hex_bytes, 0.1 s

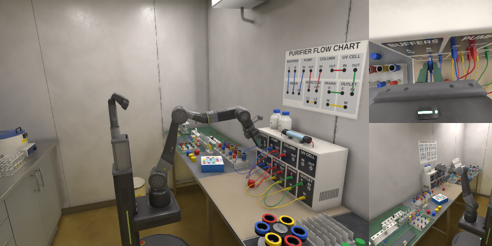R 434 458 1273, 48 87 13, 27 0 -96, 13. Base. Camera 683, -1 23 97, 100 4 0

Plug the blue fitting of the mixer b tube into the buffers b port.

8377FB81E800800800FFF800800800
